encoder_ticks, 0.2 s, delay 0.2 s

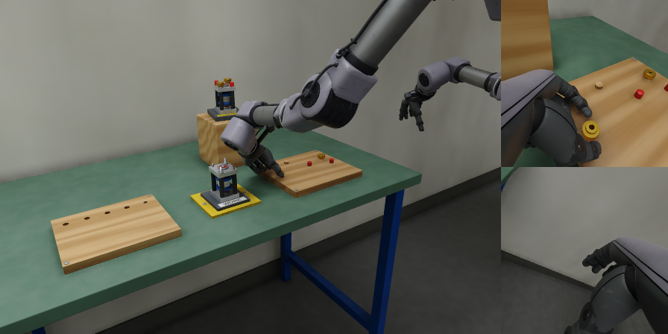R joints 20 0 75 163 55 -172, 612 -203 945, 5 -22 -97, 99 -12 7, 96, tips 15 -12 123, 26 105 124, 5 106 125, -16 106 122, -40 102 103. L joints 18 25 57 71 -61 -20, 501 349 882, -15 -62 -77, -99 7 13, 20, tips 15 -22 125, 23 -71 126, 5 -44 75, -11 -40 66, -27 -38 60. Torso joints 644. Base. Camera -517 721 1365, 88 -25 -40, -28 -96 -3
2275,2048,2900,3900,2679,88,96,15,-12,123,26,105,124,5,106,125,-16,106,122,-40,102,103,2248,2330,2691,2853,1352,1821,20,15,-22,125,23,-71,126,5,-44,75,-11,-40,66,-27,-38,60,644,0,0,2048

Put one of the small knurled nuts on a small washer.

2274,2049,2902,3900,2680,88,96,15,-12,123,26,105,124,5,106,125,-16,106,122,-40,102,103,2247,2329,2690,2850,1352,1822,10,15,-29,125,22,-64,126,5,-44,75,-11,-40,66,-27,-37,59,644,0,0,2048
